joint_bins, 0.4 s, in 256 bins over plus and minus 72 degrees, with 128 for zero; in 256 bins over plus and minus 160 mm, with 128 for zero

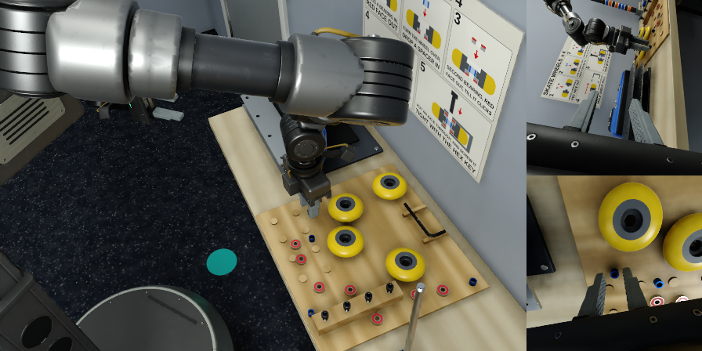R joints 63 57 -113 102 -47 -23 -18, 362 -403 772, 0 0 -100, -54 -84 0, 26. L joints 47 25 -117 83 33 25 -37, 410 -40 882, 13 -99 0, 0 0 -100, 46. Torso joints 840. Camera -185 -747 1605, 52 43 -74, 51 -85 -13

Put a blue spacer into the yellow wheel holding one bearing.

127 127 128 126 129 128 127 59 128 128 128 128 128 128 128 106 128
